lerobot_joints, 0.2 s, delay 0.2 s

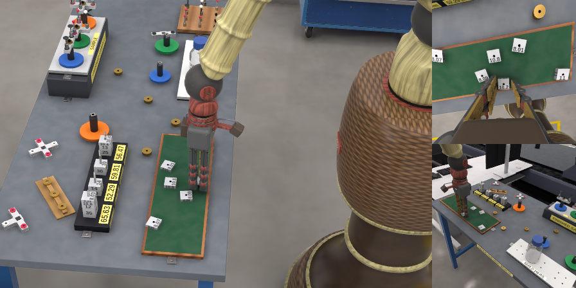R joints -16 29 34 93 1 24 24, 547 147 34, -1 0 -100, -16 -99 0, 37. Torso joints 212. Camera 529 1379 1231, -1 -75 -66, -100 -3 4
{"j1.pos": -15.6, "j2.pos": 28.7, "j3.pos": 33.7, "j4.pos": 93.4, "j5.pos": 0.8, "j6.pos": 24.2, "j7.pos": 24.3, "grip.pos": 28, "t1.pos": 211.8}

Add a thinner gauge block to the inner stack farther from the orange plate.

{"j1.pos": -15.6, "j2.pos": 28.8, "j3.pos": 33.7, "j4.pos": 93.3, "j5.pos": 0.8, "j6.pos": 23.9, "j7.pos": 24.3, "grip.pos": 14, "t1.pos": 211.9}
